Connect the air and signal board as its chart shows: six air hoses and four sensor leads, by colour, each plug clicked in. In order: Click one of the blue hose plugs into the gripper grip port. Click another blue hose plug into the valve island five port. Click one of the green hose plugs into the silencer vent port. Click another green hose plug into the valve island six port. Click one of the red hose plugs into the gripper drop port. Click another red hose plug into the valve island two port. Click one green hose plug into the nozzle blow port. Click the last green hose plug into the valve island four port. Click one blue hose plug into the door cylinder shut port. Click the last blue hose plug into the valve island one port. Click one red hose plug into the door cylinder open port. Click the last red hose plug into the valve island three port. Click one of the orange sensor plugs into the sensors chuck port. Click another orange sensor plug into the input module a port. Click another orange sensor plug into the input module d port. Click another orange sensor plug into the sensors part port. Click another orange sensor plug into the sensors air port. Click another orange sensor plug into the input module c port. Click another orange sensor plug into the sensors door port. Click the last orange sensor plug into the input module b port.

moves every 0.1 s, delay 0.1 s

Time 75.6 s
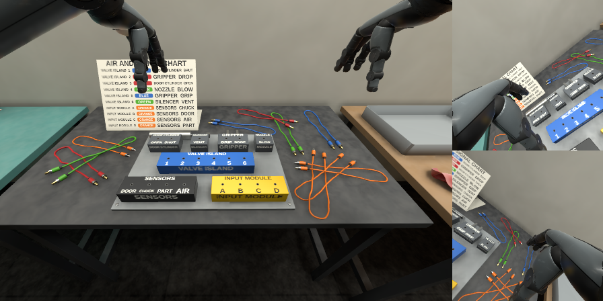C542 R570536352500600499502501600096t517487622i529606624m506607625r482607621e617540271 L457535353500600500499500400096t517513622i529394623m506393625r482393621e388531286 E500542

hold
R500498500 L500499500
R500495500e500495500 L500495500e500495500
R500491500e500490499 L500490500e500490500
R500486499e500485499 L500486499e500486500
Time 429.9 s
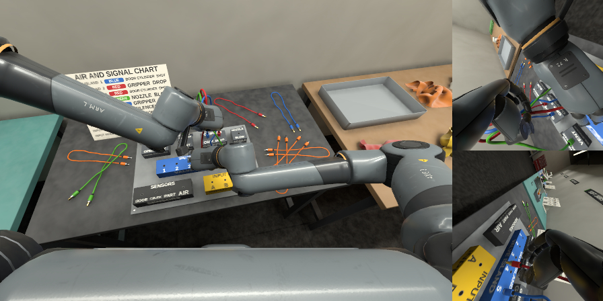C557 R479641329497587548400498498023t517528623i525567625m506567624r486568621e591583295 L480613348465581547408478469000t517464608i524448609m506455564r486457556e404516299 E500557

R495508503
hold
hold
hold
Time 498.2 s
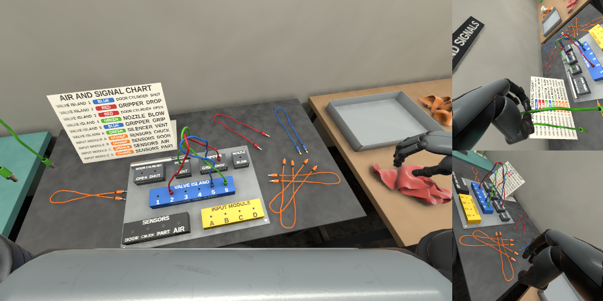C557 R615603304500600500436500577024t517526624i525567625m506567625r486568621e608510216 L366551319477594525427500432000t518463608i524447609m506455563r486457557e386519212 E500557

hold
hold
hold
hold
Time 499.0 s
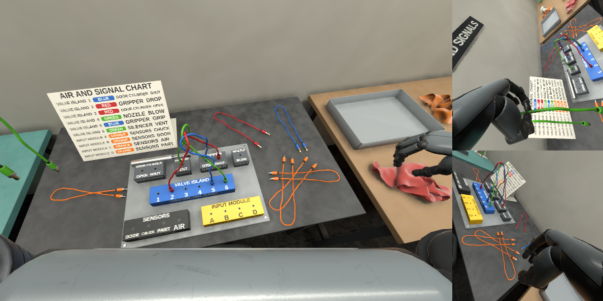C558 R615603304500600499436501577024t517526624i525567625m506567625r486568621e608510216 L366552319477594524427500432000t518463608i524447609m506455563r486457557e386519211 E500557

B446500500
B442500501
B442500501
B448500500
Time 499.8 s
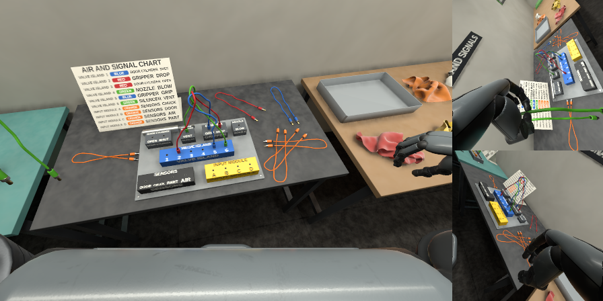C557 R615603305500600500436500577024t517526624i525567625m506567625r486568621e608510219 L366551319477594525427501432000t518463608i524447609m506455563r486457557e386519214 E500557

hold
hold
hold
hold
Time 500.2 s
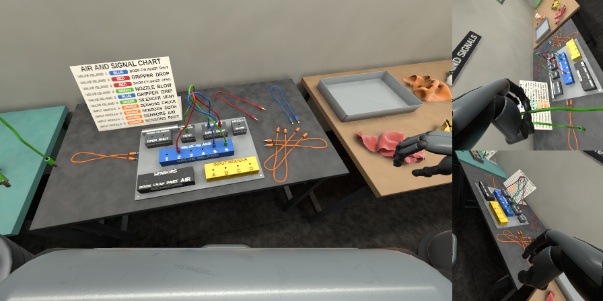C557 R615603304500600499436500577024t517526624i525567625m506567625r486568621e608510215 L366552319477594525427500432000t518463608i524447609m506455563r486457557e386519210 E500557

hold
hold
hold
hold
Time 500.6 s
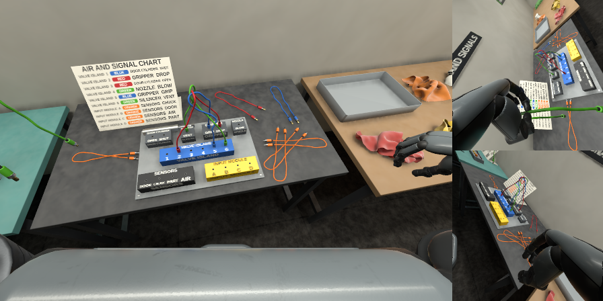C557 R615603304500600500436500577024t517526624i525567625m506567625r486568621e608510217 L366551319477594525427500432000t518463608i524447609m506455563r486457557e386519212 E500557

hold
hold
hold
hold
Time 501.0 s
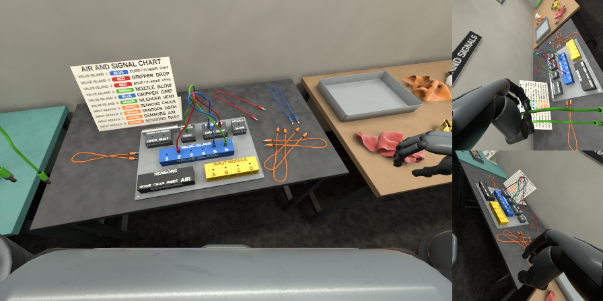C557 R615603304500600500436500577024t517526624i525567625m506567625r486568621e608510216 L366551319477594525427500432000t518463608i524447609m506455563r486457557e386519212 E500557

hold
hold
hold
hold
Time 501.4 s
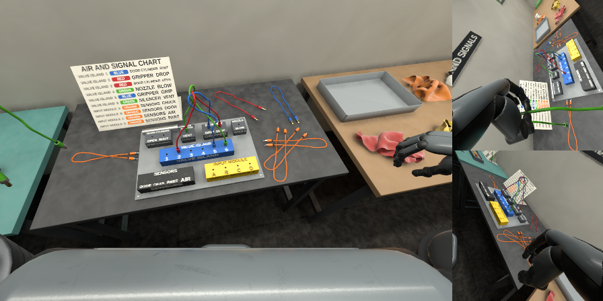C557 R615603304500600500436500577024t517526624i525567625m506567625r486568621e608510216 L366551319477594525427500432000t518463608i524447609m506455563r486457557e386519211 E500557

hold
hold
hold
hold
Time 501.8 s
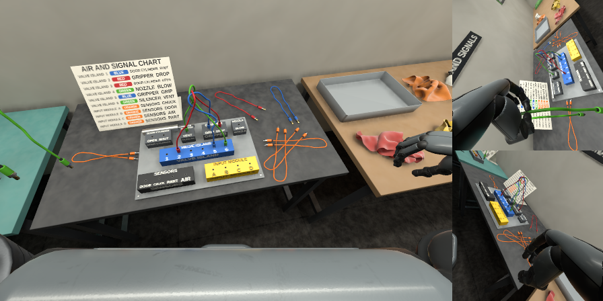C557 R615603304500600500436500577024t517526624i525567625m506567625r486568621e608510216 L366551319477594525427500432000t518463608i524447609m506455563r486457557e386519212 E500557

hold
hold
hold
hold
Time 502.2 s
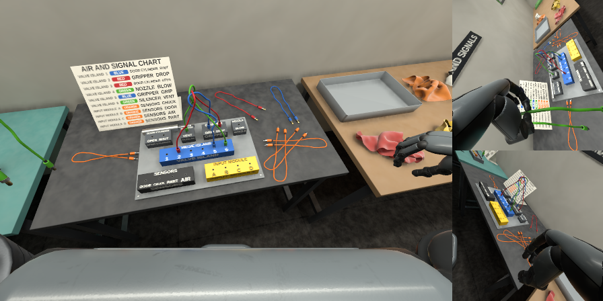C557 R615603304500600500436500577024t517526624i525567625m506567625r486568621e608510216 L366551319477594525427500432000t518463608i524447609m506455563r486457557e386519212 E500557

hold
hold
hold
hold
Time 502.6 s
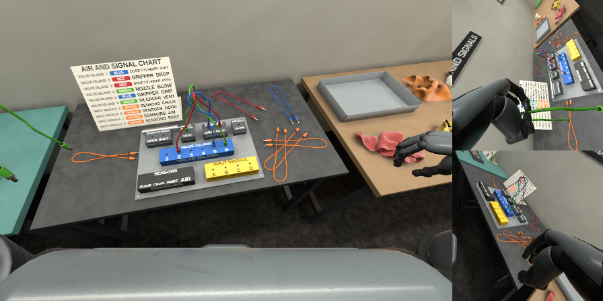C557 R615603304500600500436500577024t517526624i525567625m506567625r486568621e608510216 L366551319477594525427500432000t518463608i524447609m506455563r486457557e386519211 E500557

hold
hold
hold
hold
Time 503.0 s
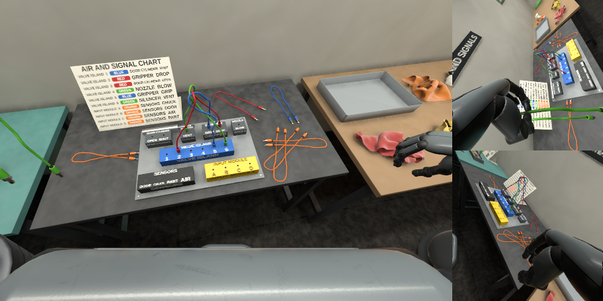C557 R615603304500600500436500577024t517526624i525567625m506567625r486568621e608510216 L366551319477594525427500432000t518463608i524447609m506455563r486457557e386519212 E500557

hold
hold
hold
hold
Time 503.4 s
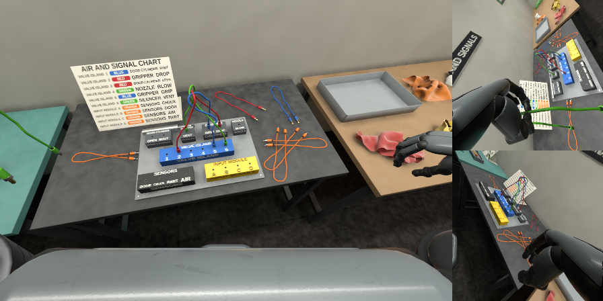C557 R615603304500600500436500577024t517526624i525567625m506567625r486568621e608510216 L366551319477594525427500432000t518463608i524447609m506455563r486457557e386519212 E500557

hold
hold
hold
hold
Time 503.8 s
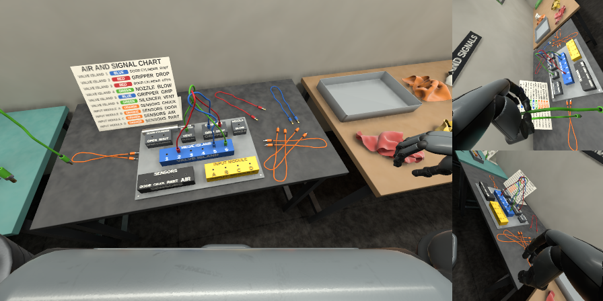C557 R615603304500600500436500577024t517526624i525567625m506567625r486568621e608510216 L366551319477594525427500432000t518463608i524447609m506455563r486457557e386519212 E500557

hold
hold
hold
hold
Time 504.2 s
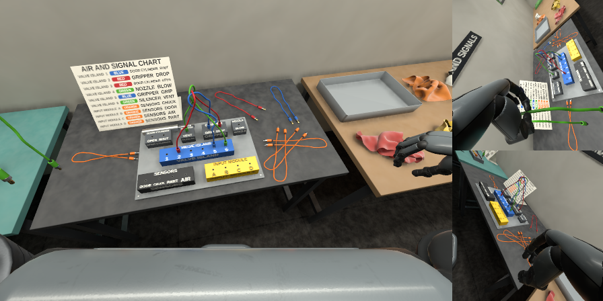C557 R615603304500600500436500577024t517526624i525567625m506567625r486568621e608510216 L366551319477594525427500432000t518463608i524447609m506455563r486457557e386519212 E500557

hold
hold
hold
hold
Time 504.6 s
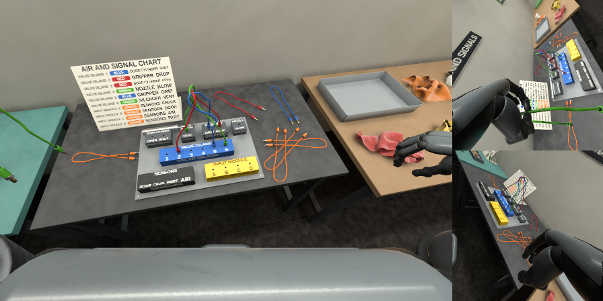C557 R615603304500600500436500577024t517526624i525567625m506567625r486568621e608510216 L366551319477594525427500432000t518463608i524447609m506455563r486457557e386519212 E500557

hold
hold
hold
hold
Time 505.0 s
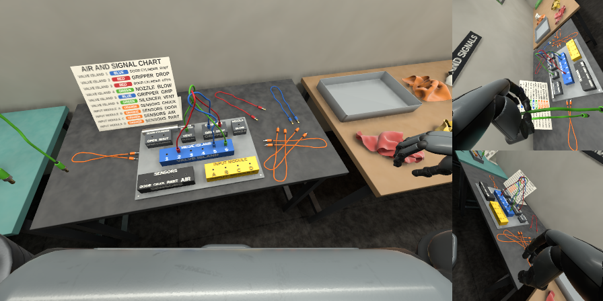C557 R615603304500600500436500577024t517526624i525567625m506567625r486568621e608510216 L366551319477594525427500432000t518463608i524447609m506455563r486457557e386519212 E500557

hold
hold
hold
hold
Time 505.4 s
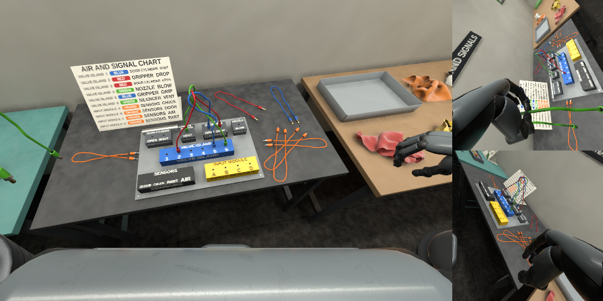C557 R615603304500600500436500577024t517526624i525567625m506567625r486568621e608510216 L366551319477594525427500432000t518463608i524447609m506455563r486457557e386519212 E500557

hold
hold
hold
hold
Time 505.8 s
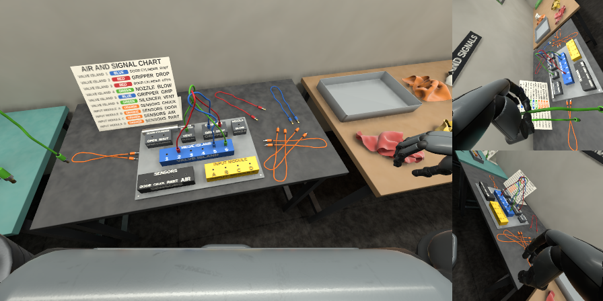C557 R615603304500600500436500577024t517526624i525567625m506567625r486568621e608510216 L366551319477594525427500432000t518463608i524447609m506455563r486457557e386519212 E500557

hold
hold
hold
hold
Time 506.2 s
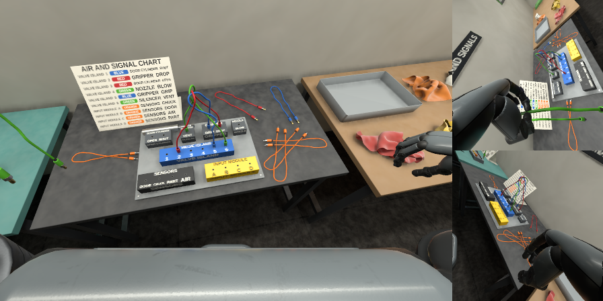C557 R615603304500600500436500577024t517526624i525567625m506567625r486568621e608510216 L366551319477594525427500432000t518463608i524447609m506455563r486457557e386519212 E500557

hold
hold
hold
hold
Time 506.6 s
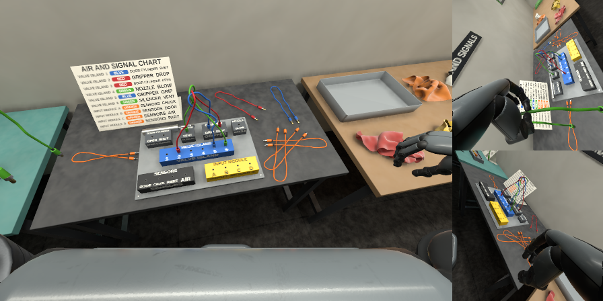C557 R615603304500600500436500577024t517526624i525567625m506567625r486568621e608510216 L366551319477594525427500432000t518463608i524447609m506455563r486457557e386519212 E500557

hold
hold
hold
hold
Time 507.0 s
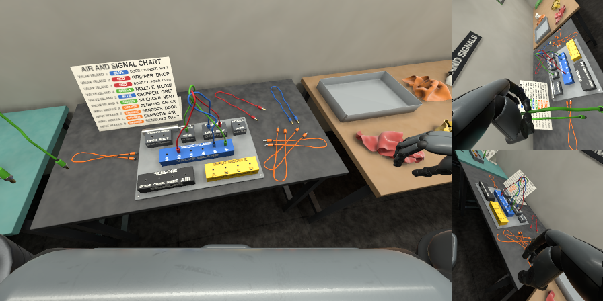C557 R615603304500600500436500577024t517526624i525567625m506567625r486568621e608510216 L366551319477594525427500432000t518463608i524447609m506455563r486457557e386519212 E500557

hold
hold
hold
hold
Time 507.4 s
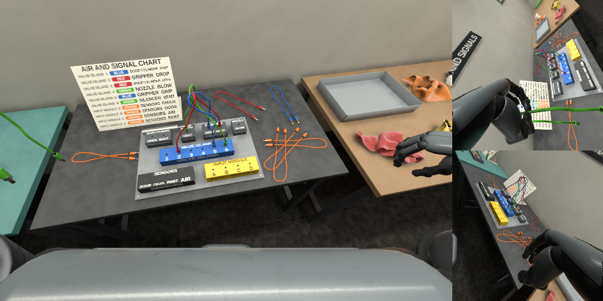C557 R615603304500600500436500577024t517526624i525567625m506567625r486568621e608510216 L366551319477594525427500432000t518463608i524447609m506455563r486457557e386519212 E500557

hold
hold
hold
hold
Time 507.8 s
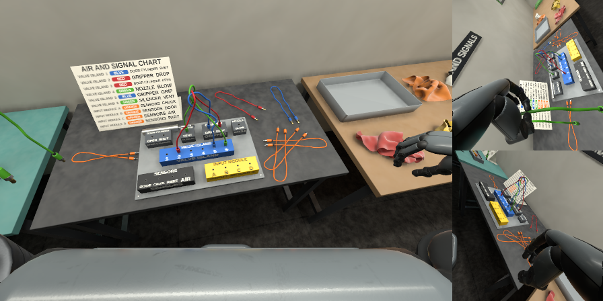C557 R615603304500600500436500577024t517526624i525567625m506567625r486568621e608510216 L366551319477594525427500432000t518463608i524447609m506455563r486457557e386519212 E500557

hold
hold
hold
hold
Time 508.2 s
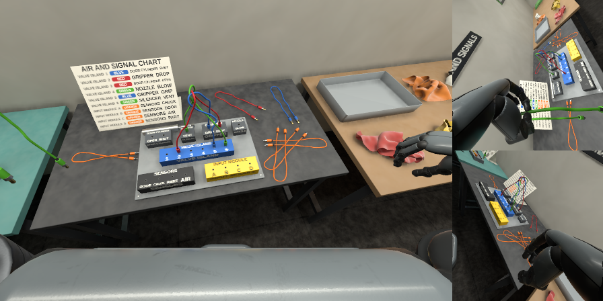C557 R615603304500600500436500577024t517526624i525567625m506567625r486568621e608510216 L366551319477594525427500432000t518463608i524447609m506455563r486457557e386519212 E500557

hold
hold
hold
hold
